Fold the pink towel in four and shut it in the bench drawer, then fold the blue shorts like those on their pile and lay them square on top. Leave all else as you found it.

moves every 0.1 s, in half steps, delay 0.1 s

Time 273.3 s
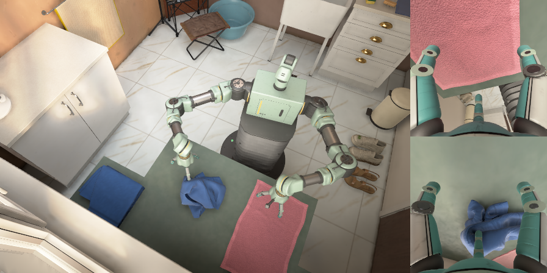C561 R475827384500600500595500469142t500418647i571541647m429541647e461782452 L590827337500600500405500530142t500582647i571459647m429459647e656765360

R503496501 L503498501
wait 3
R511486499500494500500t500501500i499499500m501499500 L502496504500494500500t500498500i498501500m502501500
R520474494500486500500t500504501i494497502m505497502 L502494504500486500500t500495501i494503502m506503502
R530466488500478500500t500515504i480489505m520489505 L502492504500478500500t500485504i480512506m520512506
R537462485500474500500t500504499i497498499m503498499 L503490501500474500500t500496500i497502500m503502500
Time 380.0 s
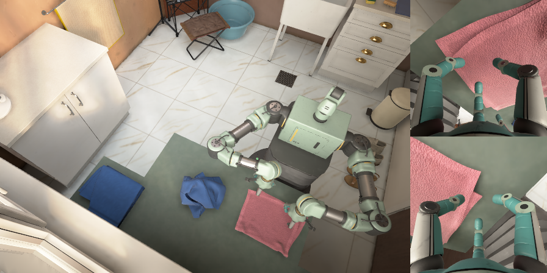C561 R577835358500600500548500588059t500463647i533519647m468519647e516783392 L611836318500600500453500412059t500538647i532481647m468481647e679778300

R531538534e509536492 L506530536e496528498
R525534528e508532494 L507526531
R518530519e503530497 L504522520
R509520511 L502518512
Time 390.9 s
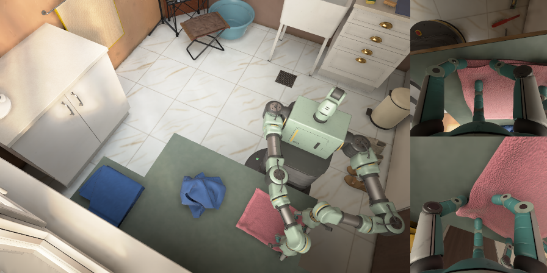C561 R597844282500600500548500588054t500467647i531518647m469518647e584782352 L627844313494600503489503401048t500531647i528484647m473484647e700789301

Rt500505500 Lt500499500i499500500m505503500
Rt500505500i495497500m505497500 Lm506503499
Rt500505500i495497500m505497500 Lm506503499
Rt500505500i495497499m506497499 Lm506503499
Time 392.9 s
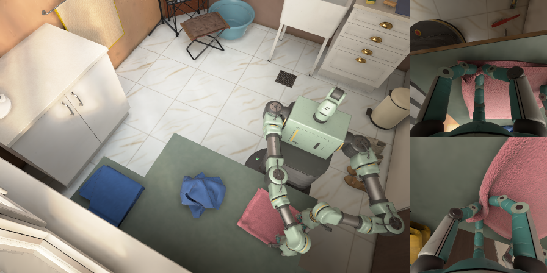C561 R597844282500600500547500588028t500499647i526515647m471518647e583782352 L627845313494600503489503401006t500515643i511496641m495499641e700789301

Rt500524481i465479478m535478480
Rt500523482i468481478m532480479 Lt500478487i476512482
Rm526483483 Lm526513479
hold
Rm525483482
Ri471481479
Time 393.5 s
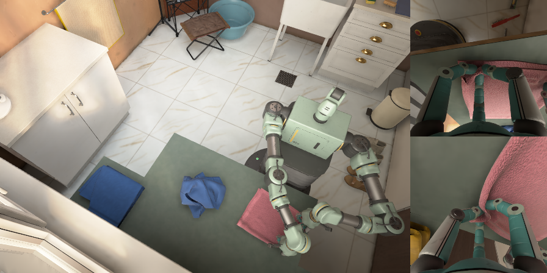C561 R597844282500600500548500588014t500505643i516511644m483512643e583782352 L627844313494600503489503401006t500515644i511495642m495499641e700789301

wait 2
R498492507 L499494506
R496486508 L498488507499500498500
R493478511 L496480508
R492474512 L493474508497500497500
R492470512 L492468509498500494500
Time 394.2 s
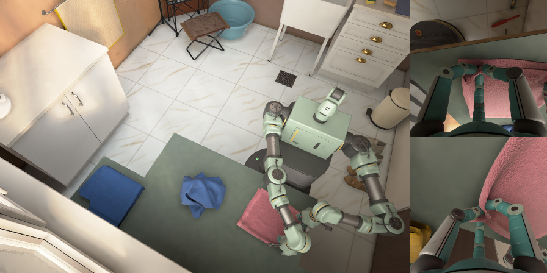C561 R596842282500600500547500588014t500505643i516511644m484512643e582781352 L627843314494600503489502401006t500515644i511495642m495499641e699788301

R492466512 L492466509
R492466512 L492466509498500494500
R492464512 L492466509
R492468512 L492468509496500495500
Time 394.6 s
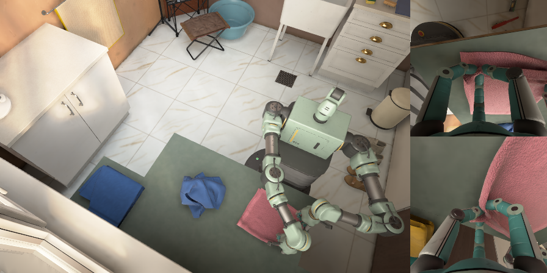C561 R595837283500600500548500588014t500505643i516511644m484512643e578778352 L626838314497600502489501401006t500515644i511495642m495499641e696785300

R493468511 L492468509
R493472511 L493472508497500497500
R493476508 L495476507499500496500
R495484507 L495482504
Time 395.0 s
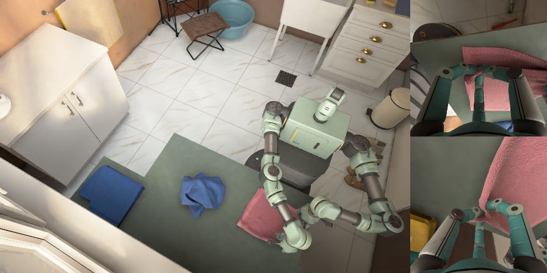C561 R594833285500600500548500588014t500505643i516511644m484512643e575775353 L625833315499600500489500401006t500515644i511495642m495499641e693780300

hold
L498496504
R499496506
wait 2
R496492508 L497490505
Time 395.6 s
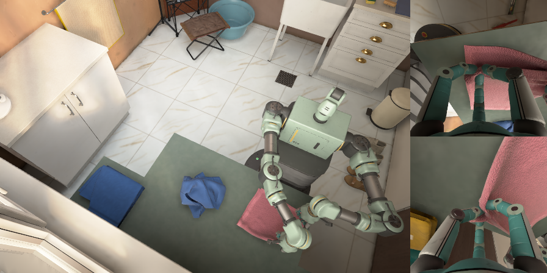C561 R594832285500600500548500588014t500505643i516511644m484512643e575774353 L624832316500600500489500401006t500515644i511495642m495499641e692779300

R492486509499500498500 L492484509499500498500
R489482512497500497500 L486476511497500497500
R487478513 L483474514
R484478513497500497500e477500506 L480472514497500497500
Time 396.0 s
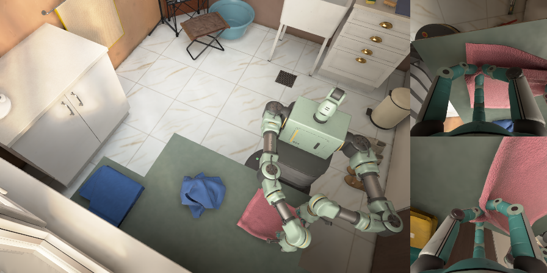C561 R593830285501600499547500588014t500505643i516511644m484512643e573773354 L623830316501600500489500401006t500515644i511495642m495499641e690778300

R483476514497500497500 L481472515497500497500
R481478515498500494500 L479470515497500497500
R481478515 L477470516496500495500
R480478516498500494500 L474472519
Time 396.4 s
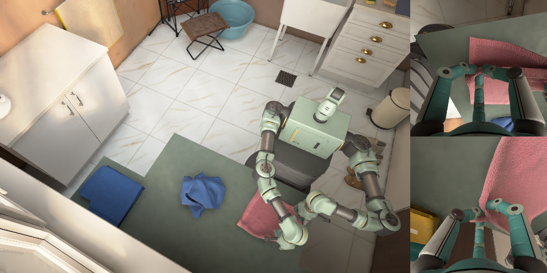C561 R590827287503600498547500588014t500505643i516511644m484512643e568773355 L620826318503600498489499401006t500515644i511495642m495499641e686774300

R478478518496500495500 L472472520498500494500
R477480519496500495500 L471474521498500494500
R477480519496500495500 L469474522498500494500i475512482
R474482519498500494500m526483482 L468478524498500494500
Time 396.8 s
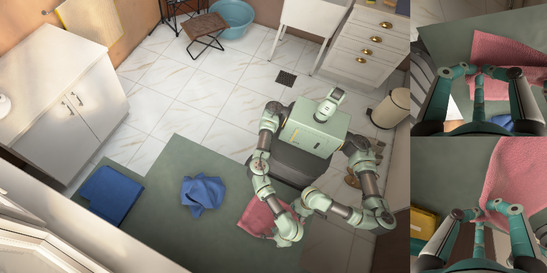C561 R587823289506600496547501588014t500505643i516511644m484512643e560771358 L615822321506600497489498401006t500515644i511495642m495499641e677770301

R471484521498500494500 L466480525496500495500t500478487
R469486522498500494500 L462482526496500495500
R466488522497500493500t500522483 L460482527495500494500
R466490522497500493500 L457482530t500477486i475513481m526514478
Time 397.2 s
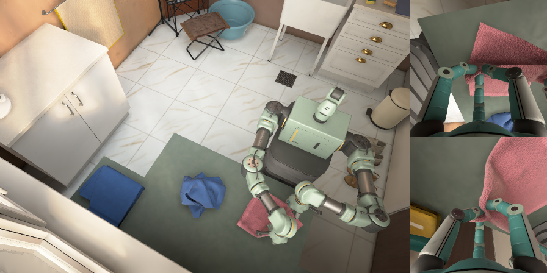C561 R582821292509599495547500588014t500505643i516511644m484512643e552771361 L609819325509599495489496401006t500514644i511495642m495499641e669766303

R465490523497500493500m526482481 L456484531497500493500
R465492523496500495500 L456486531
R463492525496500495500 L456490531497500493500m527514478
R465496523495500494500 L456494531
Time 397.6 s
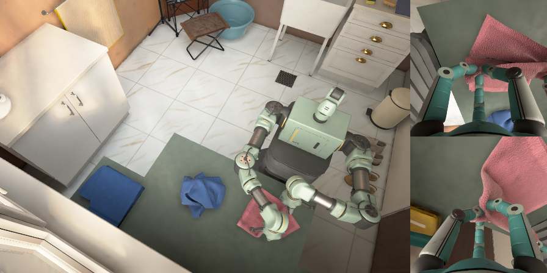C561 R576820295512599493547500588014t500505643i516512644m484513644e545772365 L602817329512599494489495401006t500515644i511495642m495499641e659763306

R465498523497500493500i471480478 L456498531495500494500
R465502523 L456502531496500495500
R465506523498500494500 L457506530495500494500i474513480
R466508522498500494500 L457510530498500494500
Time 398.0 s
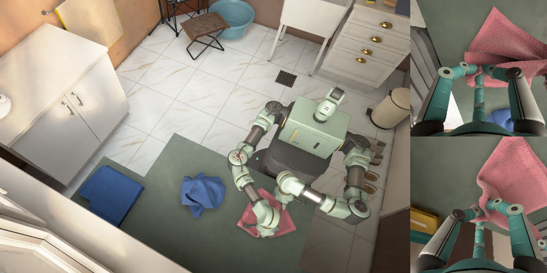C561 R571821299516598491547500588014t500505643i516512644m484513644e538773370 L595817334516598491489493401006t500515644i511496642m495499642e649762310

R466512522497500493500 L457514530498500494500
R468512521 L459516528498500494500
R468514521496502495500 L459518528496500495500t500476485
R470512520496500495500 L462518526496500495500
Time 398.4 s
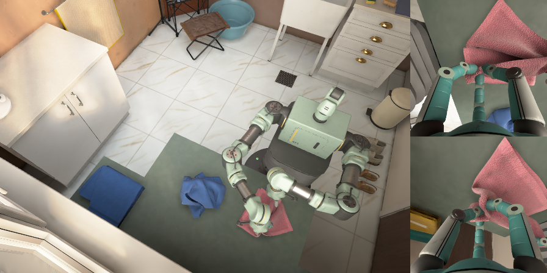C561 R565823302519598490547500588014t500505643i516512644m484513644e532776374 L588820338519598490488492401006t500515644i511496642m495499642e640763315

R471514518496502495500 L465518526496502495500
R473516517496500495500 L466520525496502495500
R474516516496500495500 L468522524
R474518516496500495500 L469526522497500497500
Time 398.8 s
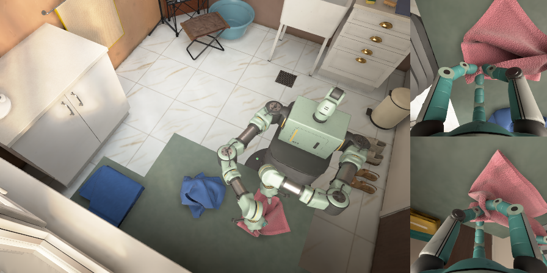C561 R560826305522597488548500588014t500505643i516512644m484513644e527779378 L582823342522597488487490401006t500515644i511496642m495499642e633764320

R477520516 L472528523499500496500
R479520515499500496500 L474528521498500494500
R480520514499500496500 L475528520
R482520512m527481480 L478526518497500497500
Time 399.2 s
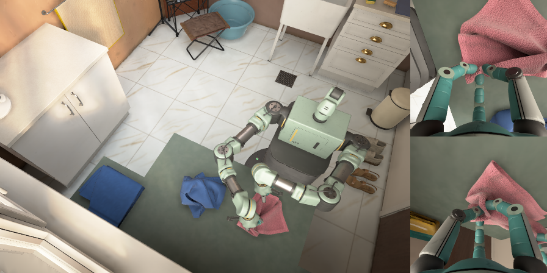C561 R557829307524596487548500588014t500505643i515512644m484513644e525782381 L577828344524596487487490401006t500515644i511496642m495499642e628766323

R483520511497500497500 L481526518497500497500
R486518509 L483524517
R489518509i470480478 L484524515
R491518508 L486524514e483530514
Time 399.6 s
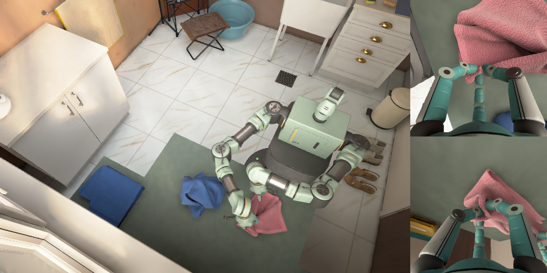C561 R554833309526596486547500588014t500505643i515512644m484513644e522785385 L573833347526595486487489401006t500515644i511496642m495499642e622769328

R492518506 L487522513
R492516506 L490522513
R494514505 L493518511
L496512508
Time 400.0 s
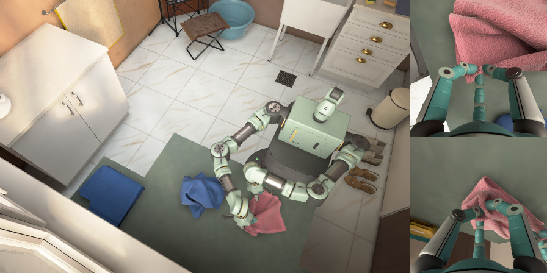C561 R552836310526596486547500588014t500505643i515512644m484513644e521787386 L571837348526595486487489401006t500515644i511496642m495499642e620773330

hold
hold
R502498499
hold
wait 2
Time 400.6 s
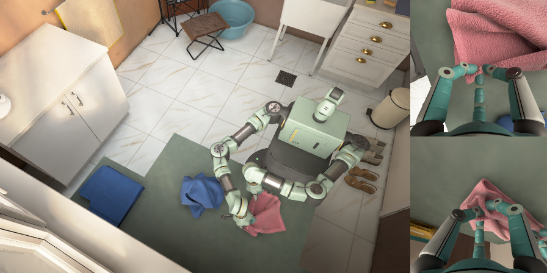C561 R552837310526596486547500588014t500505643i515512644m484513644e521788386 L570838349526595485487488401006t500515644i511496642m495499642e620774330

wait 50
L501500507
L498502510
L494502512
L493502513t500476486i475512481
Lt500485491i483507489m517507488
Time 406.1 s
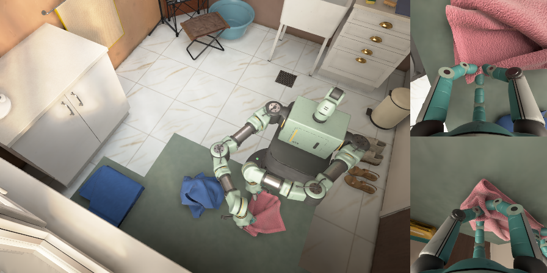C561 R552837310526596486547500588014t500505643i515512644m484513644e521788386 L569838350526595485487488401006t500515644i511496642m495499642e619774331

L499500508t500503499i502497500m495495501
Lt500516502i515489504m479485505
Lt500518502i518487504m476483505
Lt500516502i517489503m478484503
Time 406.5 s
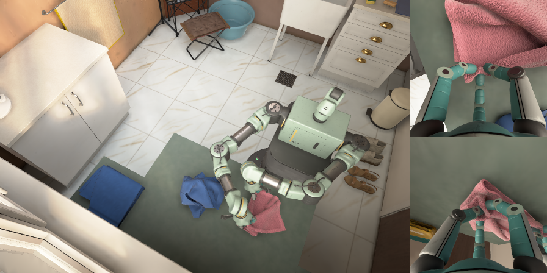C561 R551837310526596486547500588014t500505643i515511644m484513644e521788386 L569839351526595486487489401026t500525646i518490645m484492645e618775332

Lt500506501i508495501m490494501
Lt500501500i502499500m498499500
L503494500m501501500
L503484500
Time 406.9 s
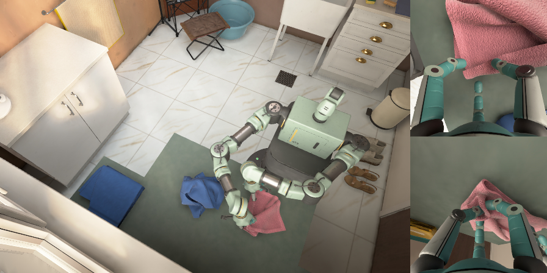C561 R552837310526596486547500588014t500505643i515511644m484513644e521788386 L569839351526595486487489401054t500535647i530483647m470482647e618775332

L503472500t500501500i501499500m499500500
L504462499
L506456501t500502500i502499500m498499500
L507456499t500501500
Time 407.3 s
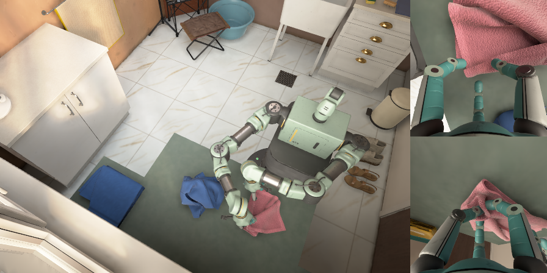C561 R552837310526596486547500588014t500505643i515511644m484513644e521788386 L569835351526595486487489401054t500535647i530482647m470483647e618771332

L509460498501500502500
L513466494503500503500
L520472489503500507500
L530476480506500511500
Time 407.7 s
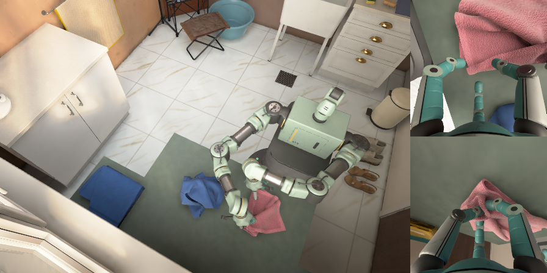C561 R552837310526596486547500588014t500505643i515511644m484513644e521788386 L570829350526596486487489401056t500536647i531482647m469482647e619768331

L540480473507500512500
L551480464507500512500
L558482461507500512500
L564484456507500515500
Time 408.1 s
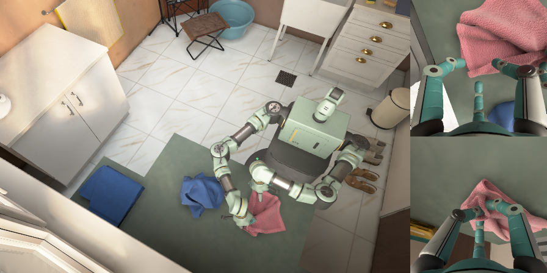C561 R552837310526596486547500588014t500505643i515511644m484513644e521788386 L575826347520597489488492401057t500536647i531482647m469482647e627767324

L567488453507500515500
L566490451507502515500
L563494454507504512500
L558496458508512509500e580520456
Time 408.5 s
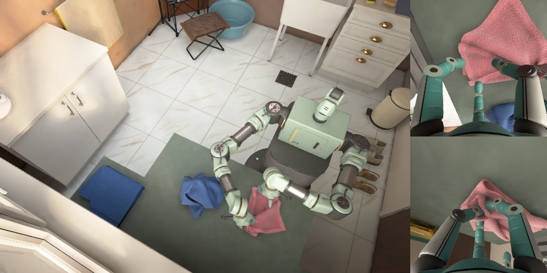C561 R552837310526596486547500588014t500505643i515511644m484513644e521788386 L584824339512599493488495401057t500536647i531482647m469482647e641768313

L555498460505518506500
L553498460504524505500
L551498461504526505500
L549500463504526505500
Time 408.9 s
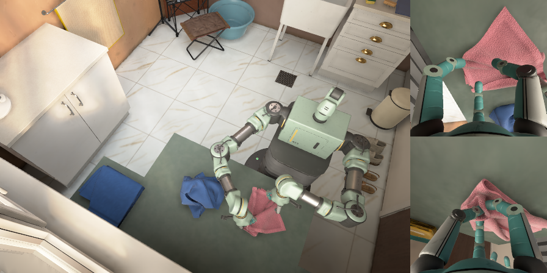C561 R552837310526596486547500588014t500505643i515511644m484513644e521788386 L594824331506600496478497402057t500536647i531482647m469482647e656771306

L548502464504524505500
L545504466504524505500
L542504469504522505500
L539504471504522505500
